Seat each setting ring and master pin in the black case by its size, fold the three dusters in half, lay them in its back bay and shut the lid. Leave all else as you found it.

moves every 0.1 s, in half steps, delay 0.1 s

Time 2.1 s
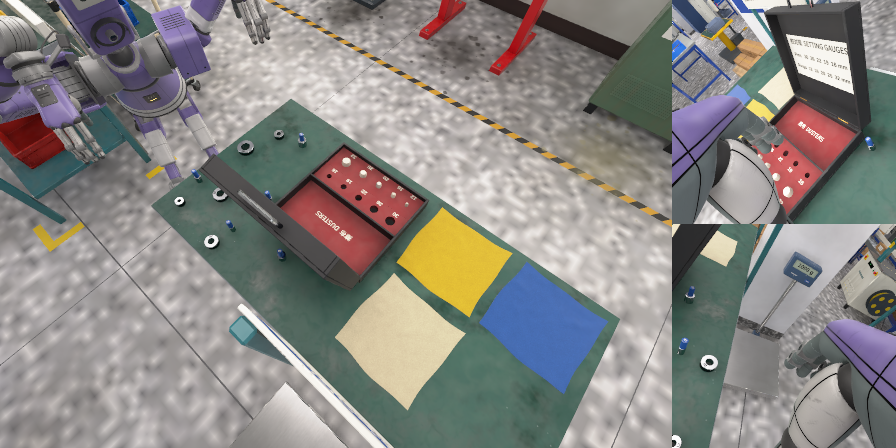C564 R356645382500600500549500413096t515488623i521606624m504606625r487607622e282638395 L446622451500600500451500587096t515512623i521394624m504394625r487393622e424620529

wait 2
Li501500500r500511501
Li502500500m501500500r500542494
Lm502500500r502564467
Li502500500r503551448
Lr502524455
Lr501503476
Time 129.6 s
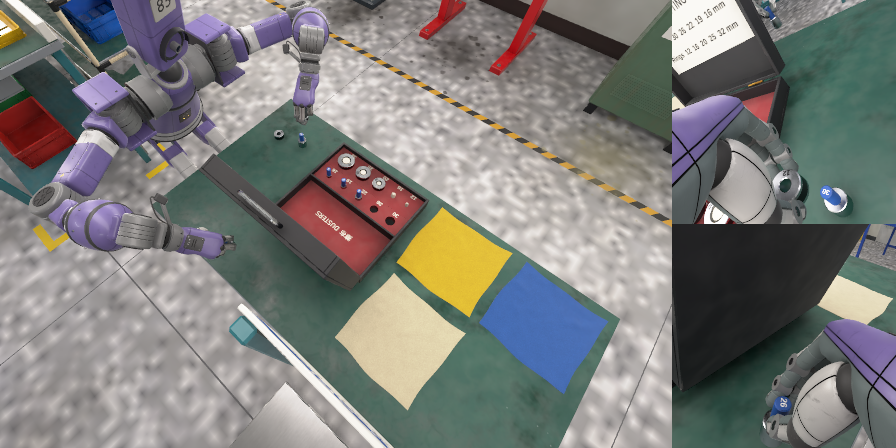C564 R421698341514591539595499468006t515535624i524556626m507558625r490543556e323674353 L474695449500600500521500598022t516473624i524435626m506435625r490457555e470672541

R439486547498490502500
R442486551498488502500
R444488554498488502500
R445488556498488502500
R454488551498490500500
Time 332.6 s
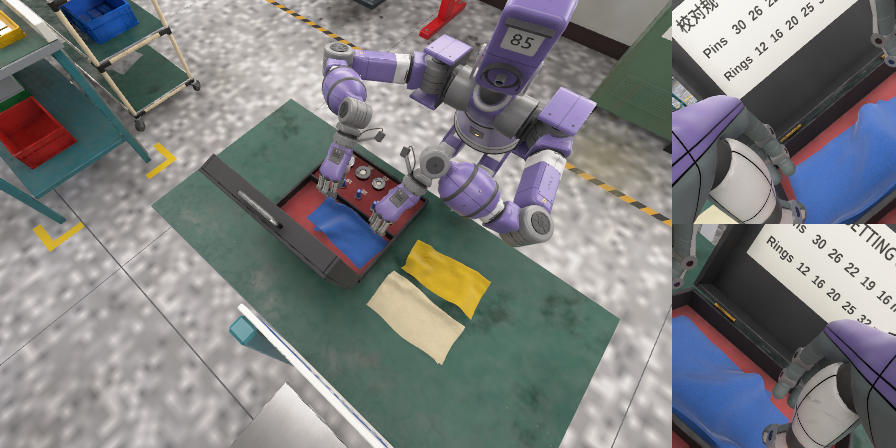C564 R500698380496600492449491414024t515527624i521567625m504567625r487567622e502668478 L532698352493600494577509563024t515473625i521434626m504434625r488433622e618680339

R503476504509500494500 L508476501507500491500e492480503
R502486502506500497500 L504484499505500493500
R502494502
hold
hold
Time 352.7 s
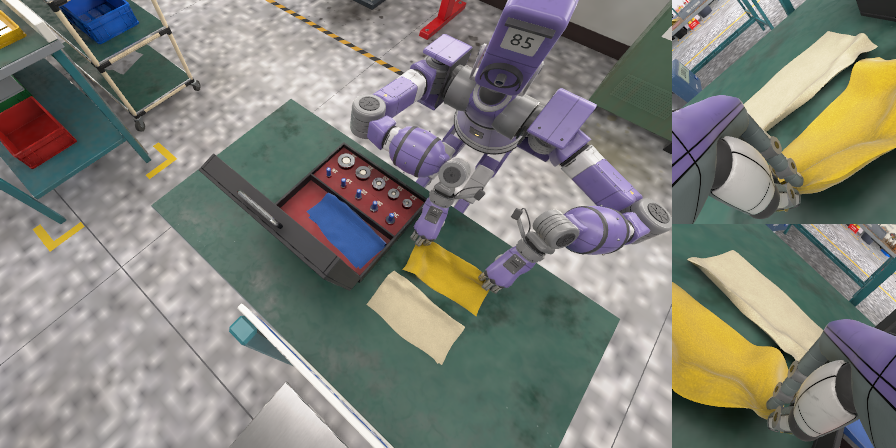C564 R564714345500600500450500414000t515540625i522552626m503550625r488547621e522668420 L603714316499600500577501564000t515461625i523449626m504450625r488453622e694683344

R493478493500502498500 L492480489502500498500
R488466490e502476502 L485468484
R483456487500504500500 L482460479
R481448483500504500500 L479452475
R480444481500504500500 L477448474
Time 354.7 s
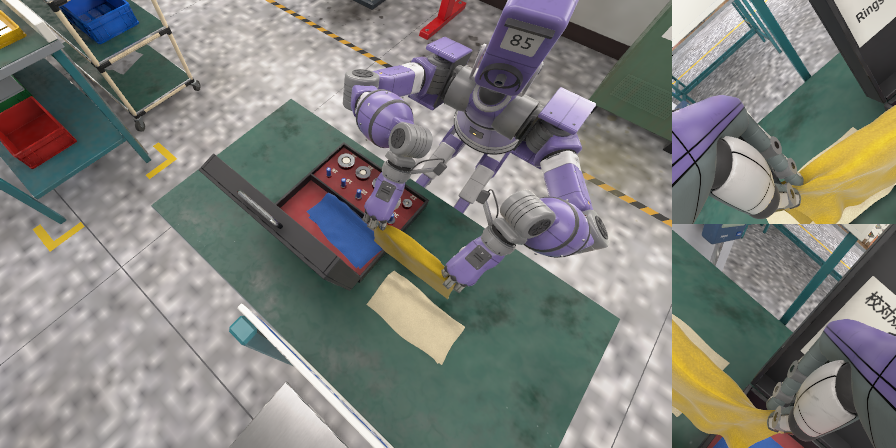C564 R526679343501600500446500416000t515540625i522552626m503550625r488547621e515655433 L563679309501600500577499563000t515461625i523449626m505450625r488453622e641674332

R442500530e478502534 L442500530e453486508
R444500530e480500538 L442498530
R446500530 L444500530
R446502530 L445500532
R442502530 L443502532
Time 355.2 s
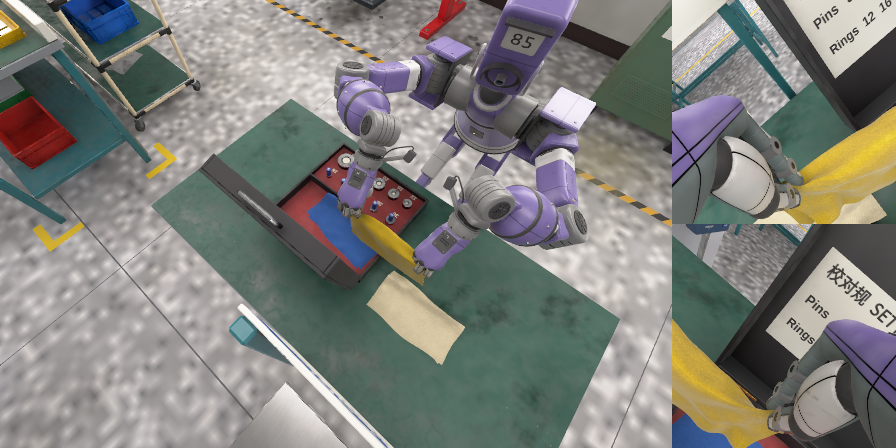C564 R512679351501600500446500416000t515540625i522552626m503550625r488547621e511656441 L549679317501600500577499564000t515461625i523449626m505450625r488453622e631671334

R443502532 L444502530
R445502532 L444504530
R445504532 L443504532
R447504532 L445504532
R445506532e491502530 L445504534
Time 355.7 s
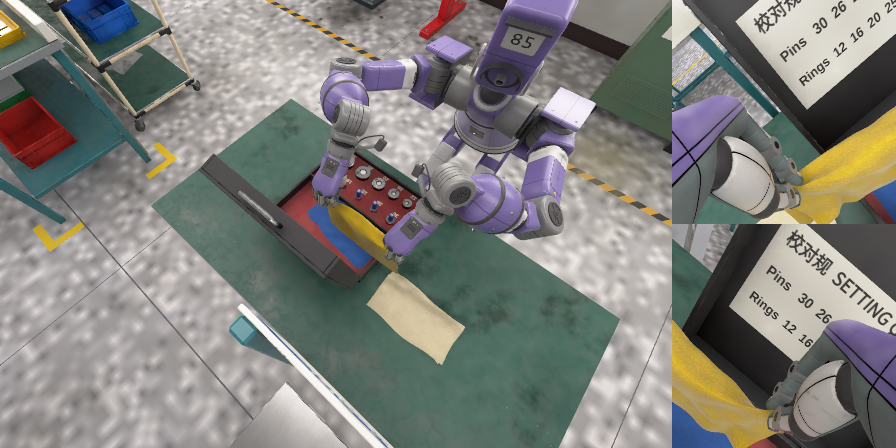C564 R497680359501600500446500416000t515540625i522552626m503550625r488547621e507659450 L534680325501600500577499564000t515461625i523449626m505450625r488453622e617669340

R445506532 L445504534
R447504532 L445506532
R449506531 L447506532
R454506528 L454506528e466486528
R461504523 L459504523
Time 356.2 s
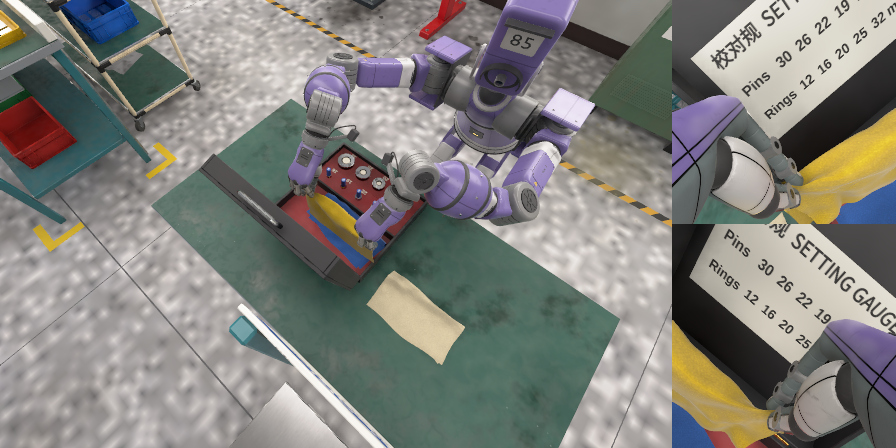C564 R481681368501600500446500416000t515540625i522552626m503550625r488547621e504661457 L518681334501600500577499564000t515461625i523449626m505450625r488453622e604667348

R469502518 L469502518
R480500512 L478502512
R489502508 L489502506
hold
R500500500
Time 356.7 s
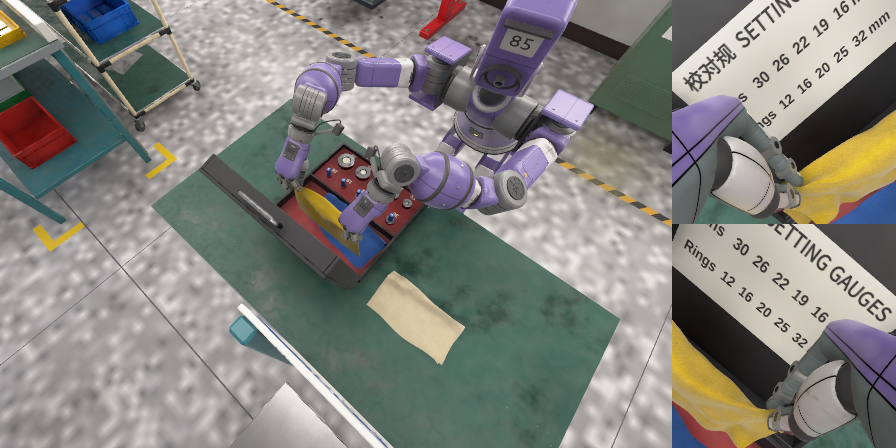C564 R474682372501600500446500416000t515540625i522552626m503550625r488547621e503662460 L511682339501600500577499564000t515461625i523449626m505450625r488453622e598665354

hold
hold
hold
hold
hold
hold
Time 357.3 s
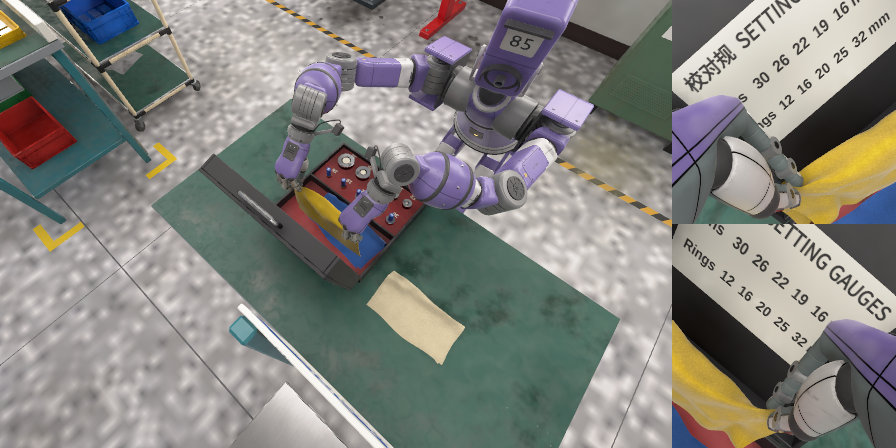C564 R474682372501600500446500416000t515540625i522552626m503550625r488547621e503662460 L511682339500600500577500563000t515461625i523449626m505450625r488453622e598665354

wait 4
R497506496 L497506496
R492512491498500502500 L493512493498500502500
R488518488496500503500 L490518490497502505500
R485522486494500503500 L487522486495502505500
R485526482495500505500e500510500 L485526484495500507500
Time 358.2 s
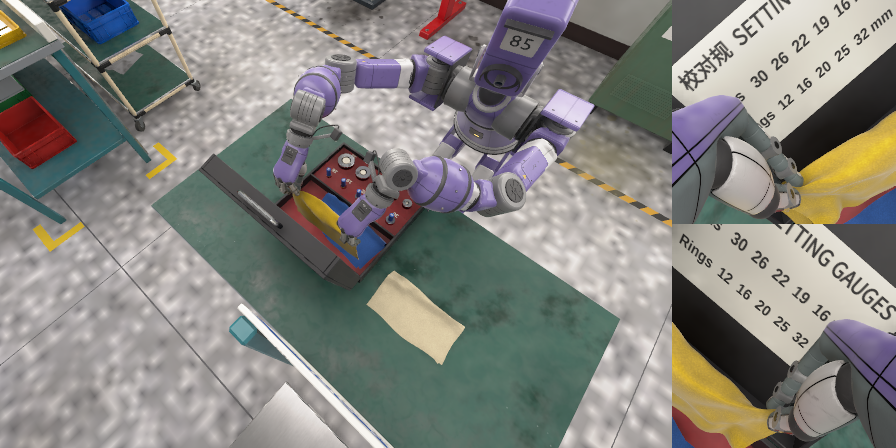C564 R472685370499600498446498416000t515540625i522552626m503550625r488547621e503664459 L509685337498600498578502563000t515461625i523449626m505450625r488453622e598666353

R485528482493500505500e498508502 L485530486495500507500
R492532491493500505500e496516513 L493534493495500507500
R500536502493500505500 L502538502495500507500
R510528512493500505500 L512528512495500507500
R518528521494500503500 L518528519495500505500
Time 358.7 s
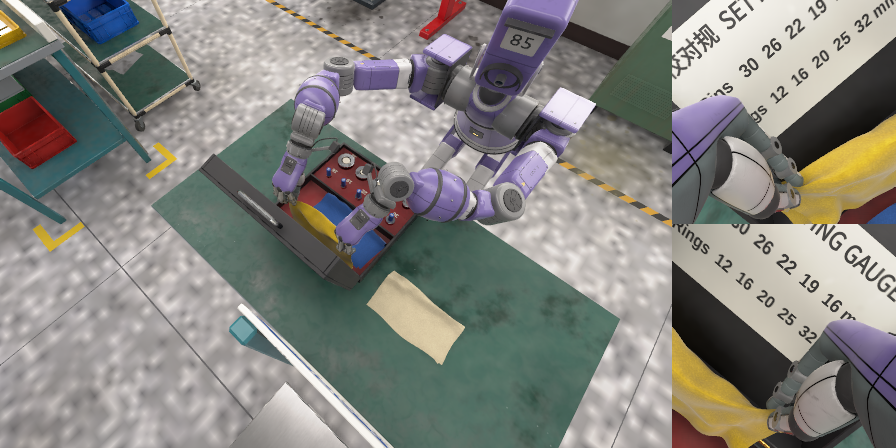C564 R470693368494599492446490416000t515540625i522552626m503550625r488547621e503668462 L507694335492599494577510563000t515461625i523449626m505450625r488453622e601673351

R520526523494500503500 L520526523497500505500
R520526523494500503500 L522526523497500505500
R523526525494500503500 L522526523497500505500
R523524525494500503500 L523524525495500505500
R523524525492500503500 L523524525495500507500
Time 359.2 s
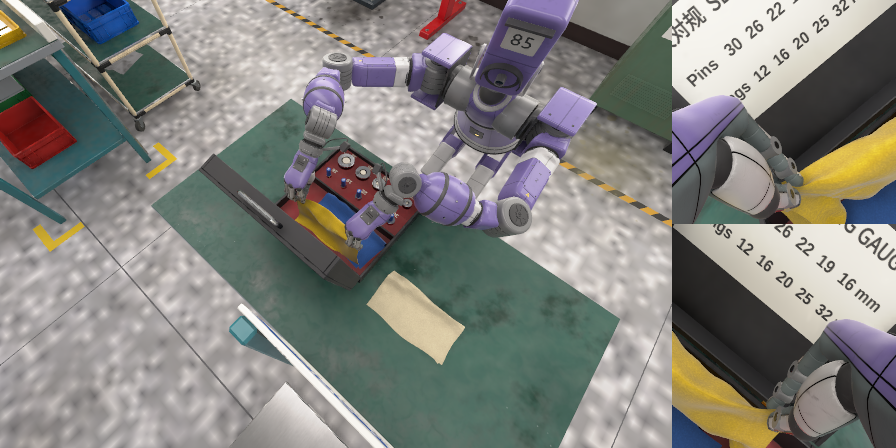C564 R476701374491599486446483417000t515540625i522552626m503550625r488547621e501673473 L513701341487599489577517562000t515461625i523449626m505450625r488453622e607681346

R523524525492500503500 L521526525497500507500
R521526525494500503500 L520526523497500505500
R521526525494500503500 L523524525495500505500
R523524525494500503500 L523524525495500505500e521516490
R523524525495500505500 L523524525495500505500
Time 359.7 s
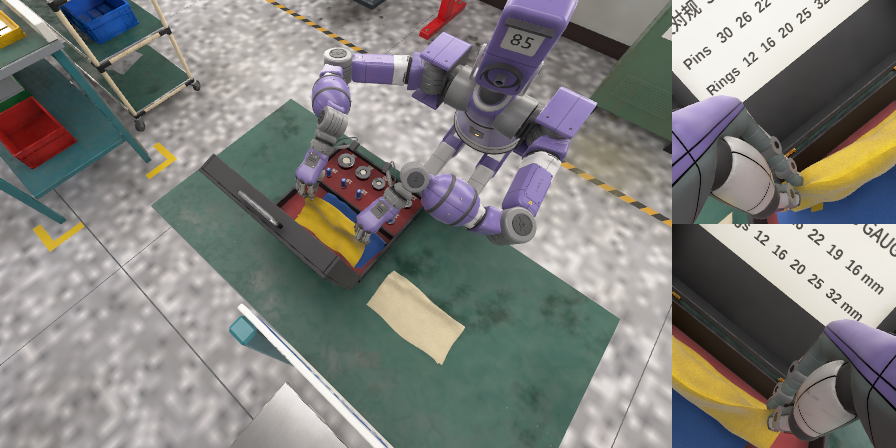C564 R482708381487597480447476419000t515540625i522552626m503550625r488547621e503678486 L519708348480597484575525561000t515461625i523449626m505450625r488453622e614689342

R523524525495500505500 L523524525495500505500
R520524523494498503500 L522524523497500505500
R518522521494500503500e508500535 L520520521497500505500
R516518520494500503500 L516518520497500505500
R513512514 L513514514
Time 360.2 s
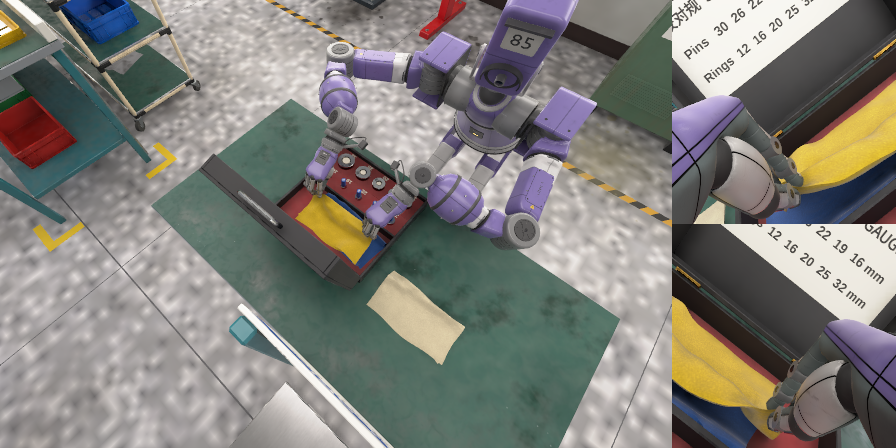C564 R487713387483595475448469420000t515540625i522552626m503550625r488547621e504679493 L524713354476595481574531560000t515461625i523449626m505450625r488453622e618693342

R510510508498500500500 L507510507498500500500
R505506505 L505506503
hold
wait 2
Rt502517493i498490496m501497498r500502501 Lt502484494i497509497m500502499r500498500
Rt501504497i499501499m501506499r499509501 Lt501496497i498499499m499493500r499489501
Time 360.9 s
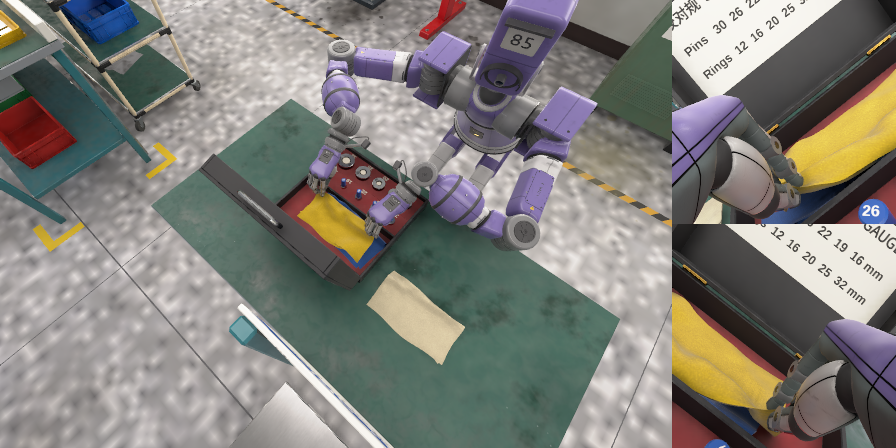C564 R489715389483595473448468421000t515540625i522552626m503550625r488547621e505679497 L526715355475595479574532560000t515461625i523449626m505450625r488453622e619695341

Rt500489499i500514501m501513500r499521502 Lt500511499i499486500m499484500r499480500
Rt500484500i500517500m500517500r500516500 Lt501516500i499482500m500486500r500480500
Rt500482501i500517500m500515501r501509499 Lt501518501i499482500m500486501
Rt500491500i500508499r501507499 Lt500509501i499491500m500493501r501494499
Ri500502499m500503500 Li500498499
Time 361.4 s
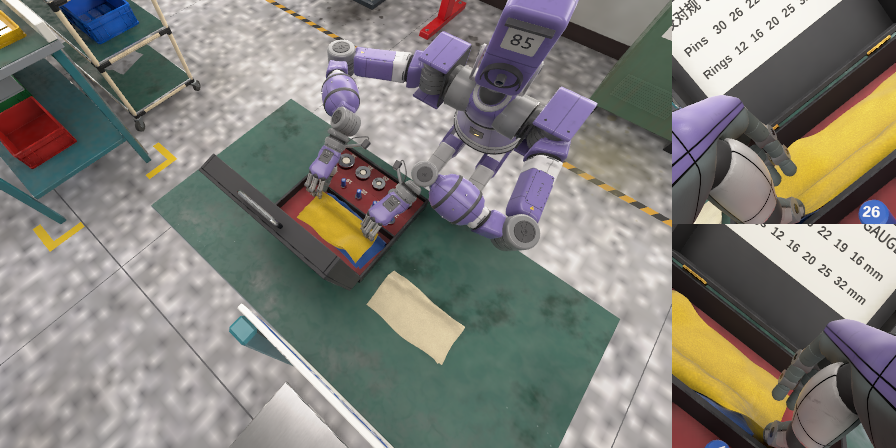C564 R489715389483595473448468421026t515527624i521568626m504567625r487565622e505679497 L526715355475595480574532560026t515474624i521432626m504434625r487432622e619695341

Lm500499500r500499500
Li500501500
Rt500498501
Lt500502500
hold
Rt501497501
hold
Lt500503500
Rt501497500
R500494500 L500492500502500500500
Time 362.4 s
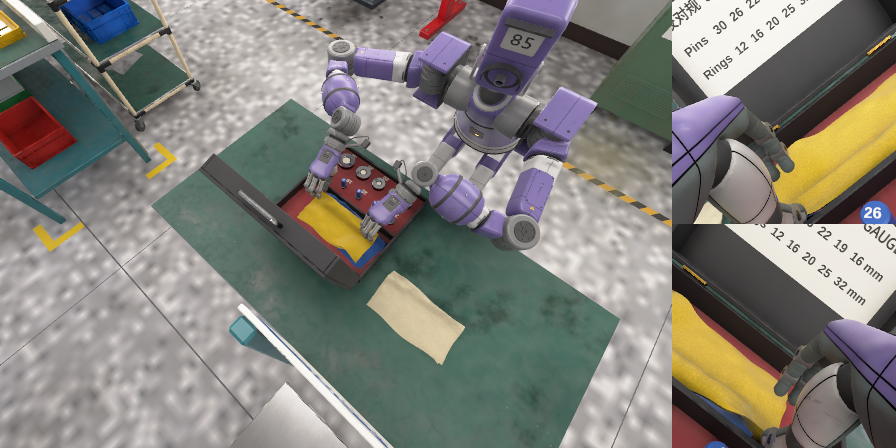C564 R489715389483595473448468421030t515525625i521570625m504570625r488571622e505679497 L526715355475595480574532560030t515475624i521430626m504430625r487430622e619695342

R500478500504500499500 L498478500504500497500
R501460496508500497500 L499460496505500495500
R506450489509500494500t500501500 L504448489507500493500t500499500
R516446475509500492500 L516444477508500490500e504458489
R530450460511500492500 L530452462508500488500e521460482
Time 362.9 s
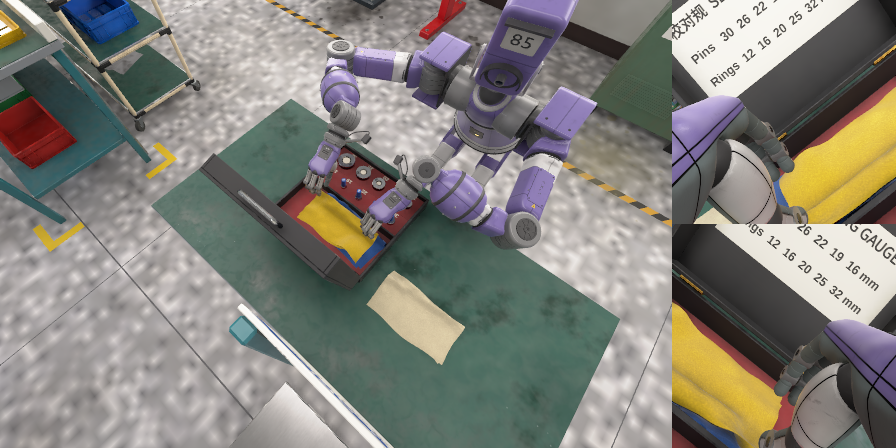C564 R489707388485596478448473419033t516522625i521570625m504570625r488571622e504677493 L526707354479596483575527561032t515478624i521430626m504430625r487430622e618691341

R540458448513500494500t499501500 L540460450508500488500
R545466443511500494500 L543466446508500490500
R547476443509500494500e497476421 L545474441507500493500
R549484443507500495500e501478425 L547484441505500493500
R551492440506500497500e505484424 L551492440505500493500
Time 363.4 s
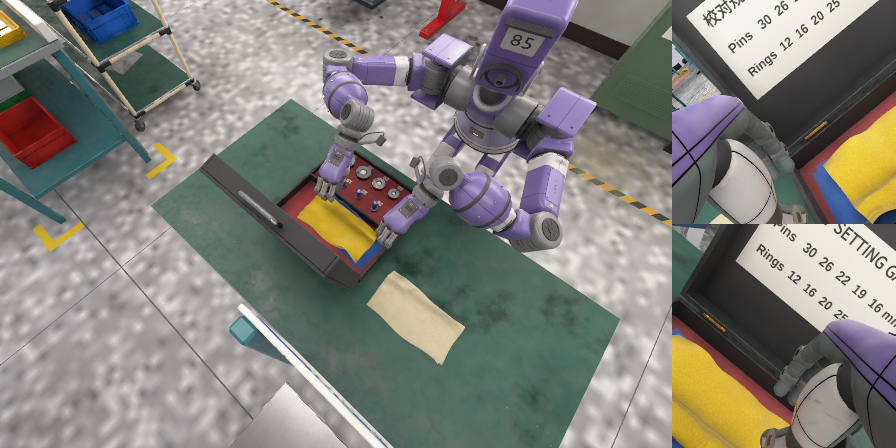C564 R500697375492599488446485417031t515524625i521570625m504570625r488571622e501671473 L537697342488599491577515562031t515477624i521430626m504430625r487430622e626683336

R552500438504500497500e509490423 L552500438
R553504440504500497500e512490429 L552504438504500497500
R553502440504498497500 L551504440503500495500
R553502440504498497500 L550502439503500495500
R551504440504500497500 L550504439
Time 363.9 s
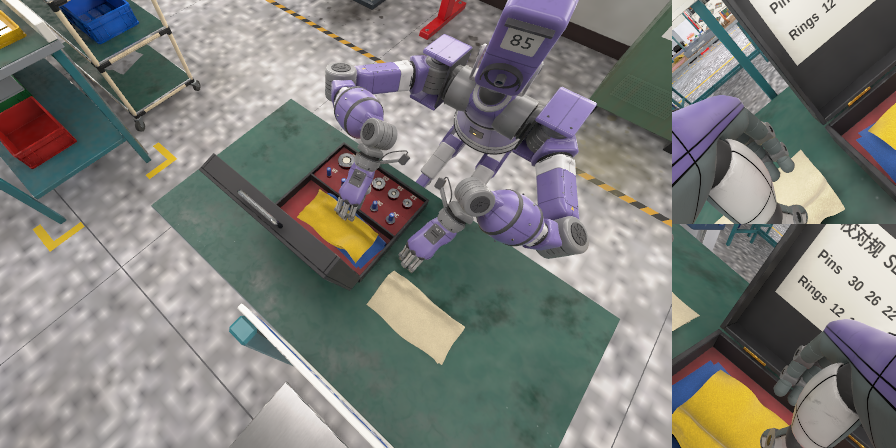C564 R514696359495600492446491416031t515524625i521570625m504570625r488571622e504668452 L551696325492600494577510563031t515477624i521430626m504430625r487430622e641683332

R551504440 L550504439504500497500
R553504440502498500500 L553504440503500495500
R553504440504498497500 L551504440501500496500e544492498
R553506440504500497500e540490436 L551506440501500496500
R551510442504500497500e544492436 L551510440504500497500
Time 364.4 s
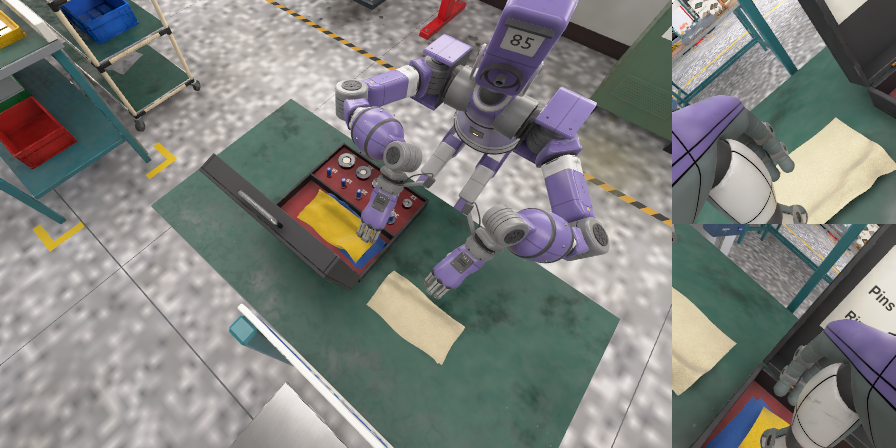C564 R530698341498600496447496415031t515524625i521570625m504570625r488571622e515666430 L566698307496600497578505563031t515477624i521430626m504430625r487430622e656683332

R549518443e544502440 L549518441504500497500
R544530448502500500500e542512448 L543532446
R538544451e540518452 L538544451500498498500
R533556458e532526464 L533556458
R528562463e529530469 L528564463
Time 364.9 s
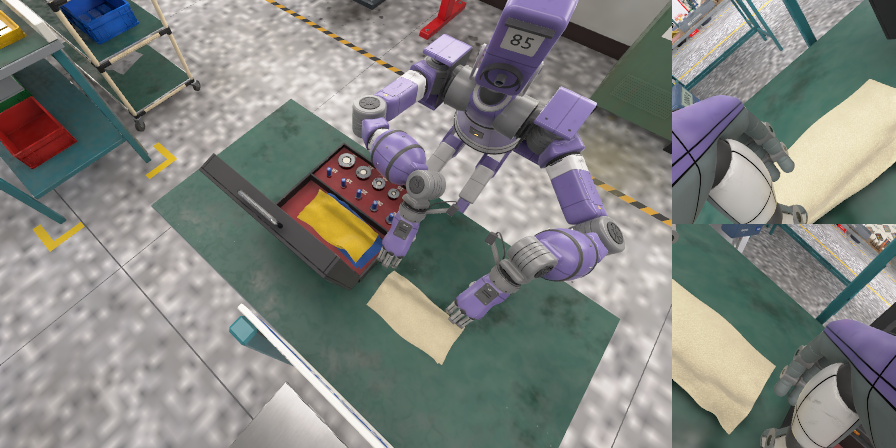C564 R541704328498600499447498415031t515524625i521570625m504570625r488571622e524668418 L578704294498600499578502563031t515477624i521430626m504430625r487430622e663685333

R520564472e519532482 L520564472
R510558486e509530492 L510558486
R503550495e502526500 L505548495
R502538498 L502538500
R500524500 L500524500
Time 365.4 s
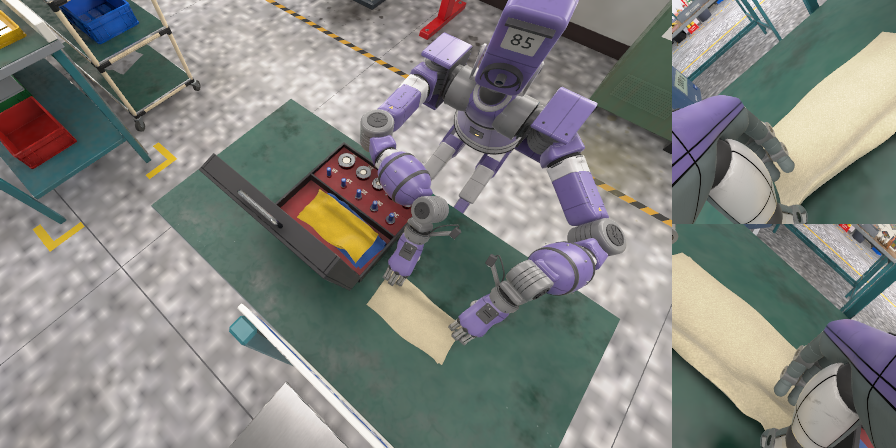C564 R546720321498600499447498415031t515524625i521570625m504570625r488571622e529676413 L582720288498600499578502563031t515477624i521430626m504430625r487430622e668690334

hold
hold
R500500500 L500500500
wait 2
R500502500 L500502500
R500504500 L500504500
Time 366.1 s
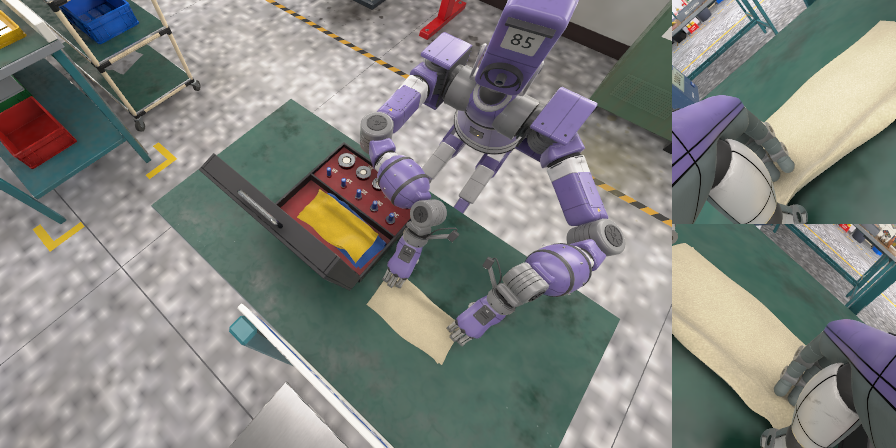C564 R546723321498600498447498415031t515524625i521570625m504570625r488571622e529677413 L582723288498600499578502563031t515477624i521430626m504430625r487430622e668691335

R500506500 L500506500
L500506500
R500504500 L500506500
R500504500 L500504500
R500504500 L500506500
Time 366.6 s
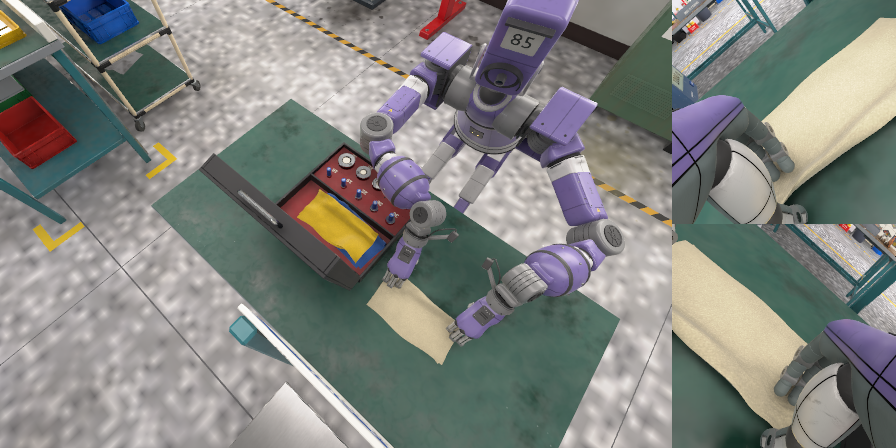C564 R546724321498600498447498415031t515524625i521570625m504570625r488571622e529678413 L582725288498600499578502563031t515477624i521430626m504430625r487430622e668692335

R500504500
hold
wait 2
R500502498t500506500i500496500m500495500r500495500 L498506500t500496500i500506500m500505500r500506500
R497502496 L495504497
R497502494i500496500r500495500 L495504497t500496500i500506500r500506500
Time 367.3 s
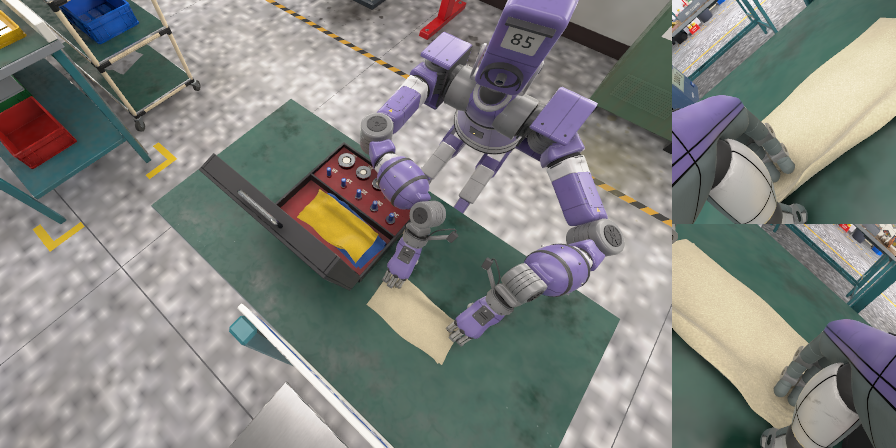C564 R546725321498600498447498415027t515525625i521568625m504568625r488568622e529678413 L582725287498600498577503563027t515475624i521433626m504432625r487433622e668692335

R497502496t500506500i500495500m500495500r500494500 L495506497t500496500i500507499m500505500r500506500
R497502496m500495500r500495500 L495504495t500496500i500507499m500505500r500506500
R497502494t500506499i500495500m500495500r500494500 L495504495t500496500m500505500r500506500
R497502494t500506499i500495500m500495500r500494500 L495504497t500496500i500505500m500505500r500506500
R497504496t500506499i500495500m500495500r500494500 L495504497t500496500i500504500m500504500r500506500
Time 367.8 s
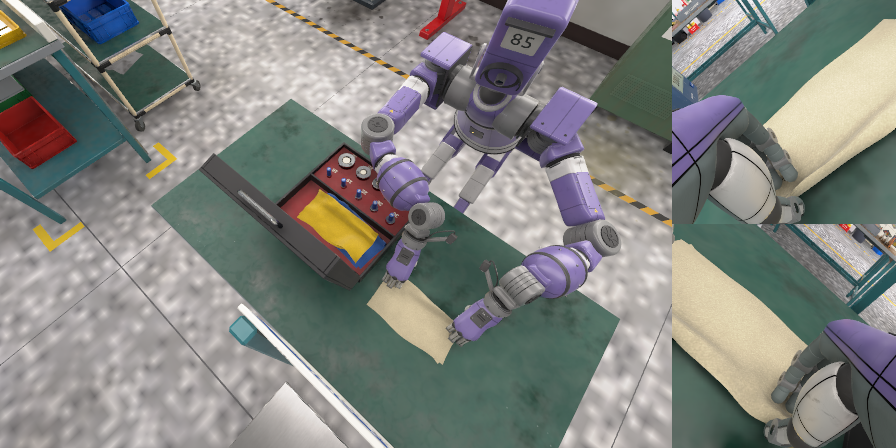C564 R545725320498600498447498415013t515533625i521561625m504561625r488560622e530678412 L580725286498600499577502563013t515469624i521441625m504440625r487442622e666692334

R497504496t500504500i500495500m500495500r500494500 L493504495t500496500i500504500m500504500r500506500
R497502494t500504500i500495500m500495500r500494500 L493504495t500496500i500505500m500504500r500506500
Rt500505500i500495500m500495500r500494500 L495504497t500496500i500504500m500504500r500506499
R500504498t500506500i500494500m500495500r500494499 Lt500494500i500504500m500504501
Rt500507500i500494500m500494500 Lt500493499i500505499m500504500
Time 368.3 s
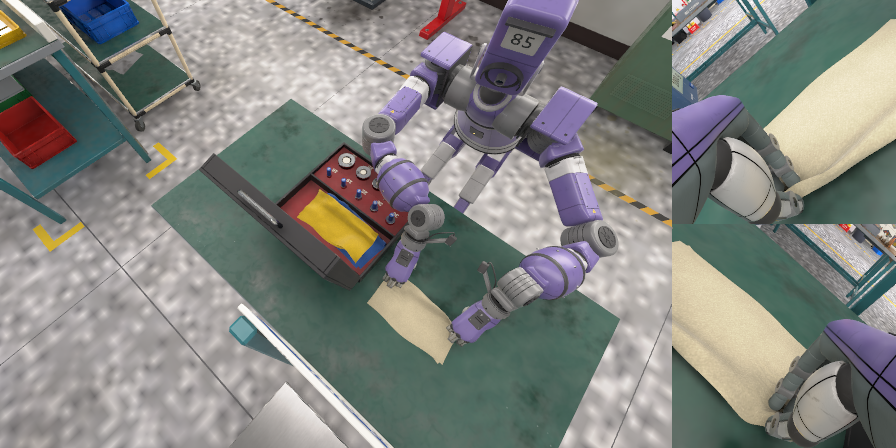C564 R545725319498600498447498415002t515536625i521554626m504554626r488550622e531678412 L579725285498600499577502563004t515466625i521448626m504446625r487452621e664692334

Rt500508499i500494498m500494499 Lt500497499i500505499m500505500r500501500
Rt500504498i500494498m500493499r500499500 Li500506499m500506500
Rt500512496i500496498m501496498 Lt500495499i500504499m500501500
Rt501519494i499494498m501495497 Lt500487496i499504498m501502498
Rt502525491i499492496m501494496 Lt501479494i499507497m501504497
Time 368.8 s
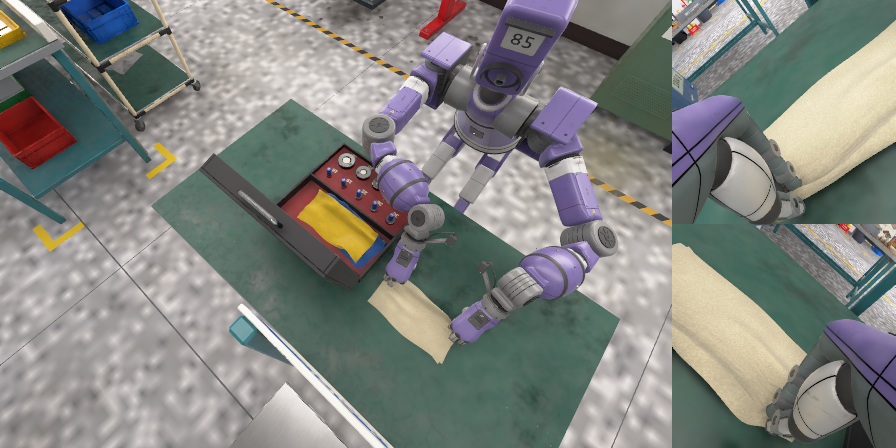C564 R544724319498600498447498415000t515537625i521546624m504551626r488547621e531678412 L579724285498600498578502563003t515468626i521451625m504449626r487453621e664692334

Lt502474492i499510496m501506497
Ri499491496 Lt502476492
hold
hold
R498498498 L499500496
R496492499 L497492496
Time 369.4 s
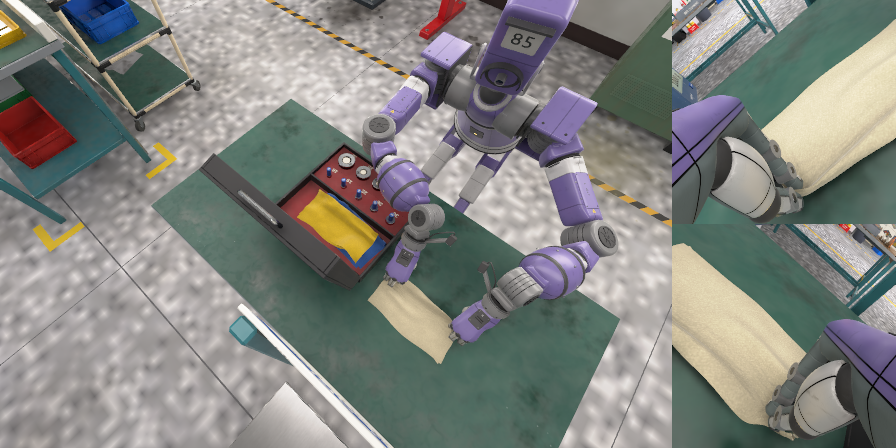C564 R545724319498600498447498415000t514541625i522548625m504552626r488547621e531678412 L579725285498600499578502563000t516465625i522452625m505451624r487453621e664692334

R495484497500500498500 L498484498502500500500
R498476498502500498500 L500476500
R498472498 L500470498500500498500
R497472496 L500470498
R497474496 L498474498502502498500
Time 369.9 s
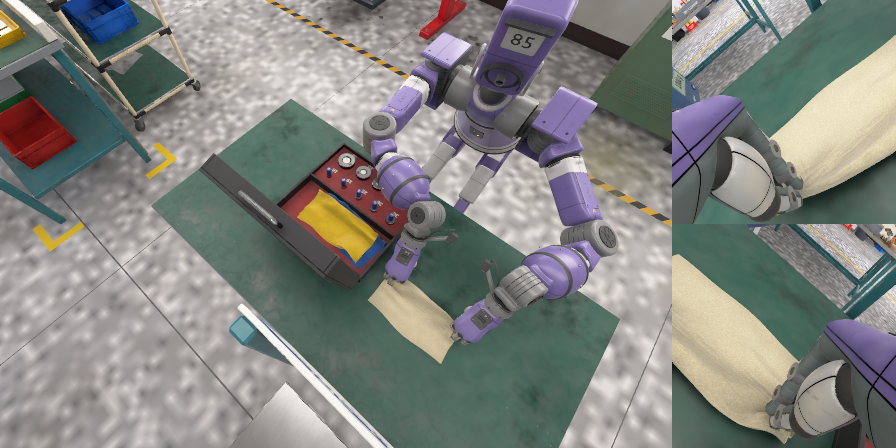C564 R544719319500600499447499415000t514542625i522548625m504551626r488547621e531676411 L579719285499600499578501563000t515463625i523452625m505451624r487453621e663690333

R500478498502500498500t503519493 L500478498
R498482500 L500482498
R498488500 L500488500
R500494498 L498492500
hold
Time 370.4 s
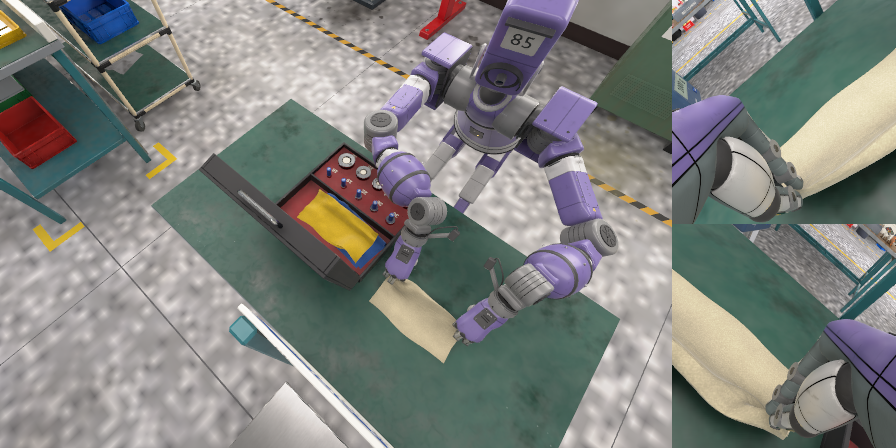C564 R543714318501600500447500415000t514542625i522548625m504551626r488547621e532673411 L579714285500600500578500562000t515463625i523452625m505451624r487453621e661688333

R500500500 L500500500
hold
hold
R502504500 L500506500
R502510502 L502510500
R502516502 L502514502
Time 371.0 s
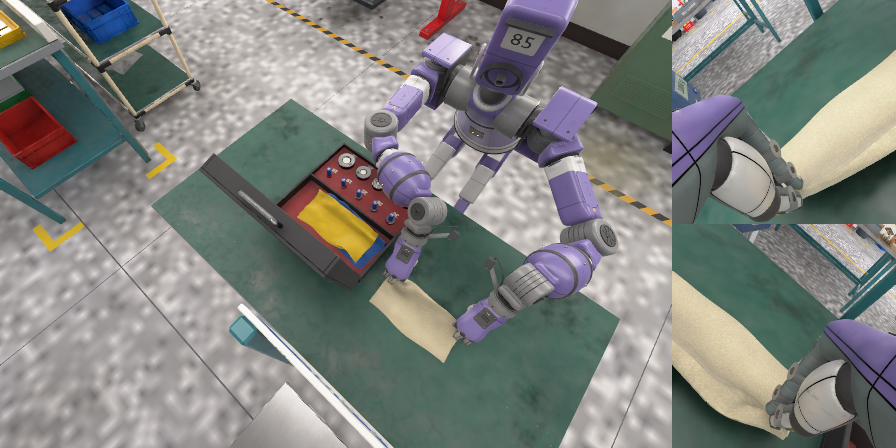C564 R543714318501600500447500415000t514542625i522548625m504551626r488547621e532674411 L579714285500600500578500562000t515463625i523452625m505451624r487453621e661688333

R500518502 L503518504500498500500
R501520504500498502500 L503522504
R503522504 L502524502
R502520502500500500500 L502522502
R502518502 L502520502
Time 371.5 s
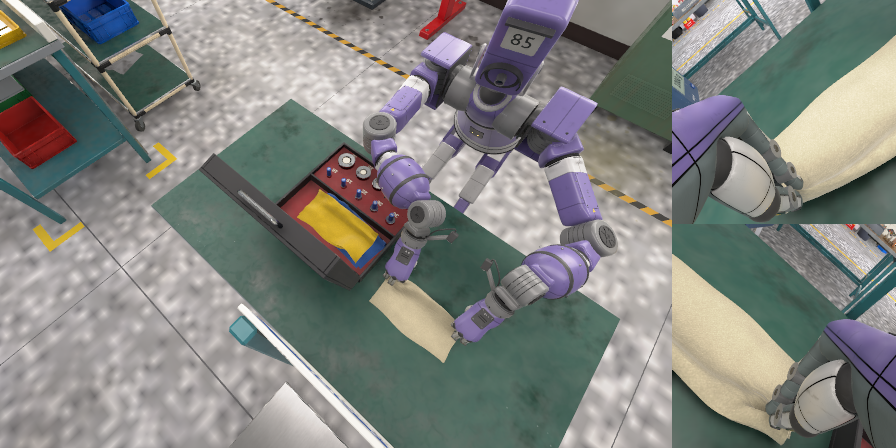C564 R544719319500600500448500415000t514542625i522549625m504551626r488547621e531676411 L579720285500600500578500563000t515463625i523452625m505451624r487453621e662690333

R500514502 L502514502
R500510502 L500510502
hold
hold
hold
